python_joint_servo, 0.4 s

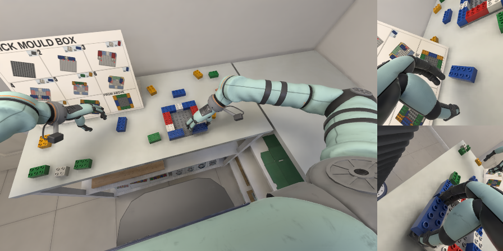R joints 50 68 -56 120 110 -62 -23, 378 -150 44, 0 0 -100, -4 100 0, 58, tips 13 5 105, 20 75 105, 5 75 105. L joints 42 72 -39 119 88 -62 24, 464 220 87, 0 0 -100, -70 71 0, 46, tips 13 -10 104, 20 -69 105, 6 -69 106. Torso joints 223. Base. Head -15 53. Camera 139 -20 529, 46 -16 -87, -26 -96 4
right.servo_j([0.867, 1.179, -0.970, 2.097, 1.916, -1.084, -0.401])
right.gripper.move(0.058)
right.move_thumb(0.013, 0.005, 0.105)
right.move_index(0.020, 0.075, 0.105)
right.move_middle(0.005, 0.075, 0.105)
left.servo_j([0.725, 1.264, -0.676, 2.081, 1.539, -1.091, 0.414])
left.gripper.move(0.046)
left.move_thumb(0.013, -0.010, 0.104)
left.move_index(0.020, -0.069, 0.105)
left.move_middle(0.006, -0.069, 0.106)
torso.move(0.223)
base.move(0.000, 0.000, 0.000)
head.move(-0.270, 0.919)

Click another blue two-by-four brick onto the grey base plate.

right.servo_j([0.849, 1.165, -0.980, 2.082, 1.890, -1.074, -0.414])
right.gripper.move(0.043)
right.move_thumb(0.015, 0.039, 0.098)
right.move_index(0.019, 0.058, 0.104)
right.move_middle(0.005, 0.059, 0.102)
left.gripper.move(0.047)
left.move_thumb(0.012, -0.009, 0.104)
left.move_middle(0.005, -0.069, 0.105)
base.move(0.000, 0.000, -0.001)
